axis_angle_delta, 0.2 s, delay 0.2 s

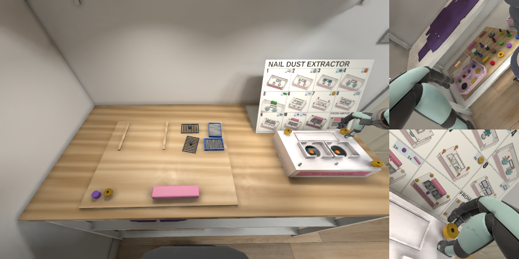R 542 -582 880, -2 0 -100, 96 -27 -2, 33, tips 13 16 104, 20 62 105, 5 63 105. L 70 331 469, 0 0 -100, -100 0 0, 81, tips 13 10 103, 18 -89 104, 3 -89 105. Base. Head 0 38. Camera 174 -1 1310, 66 0 -75, 0 -100 0

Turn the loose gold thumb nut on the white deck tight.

right position: 0.2 -0.2 0.0; rotation: 0.01 -0.03 1.00 40.1; gripper: 3.4; thumb: 0.0 -0.1 0.0; index: 0.0 0.0 0.0; middle: 0.0 0.0 0.0
left position: 0.0 0.0 0.0
base: 0.0 0.0 0.0
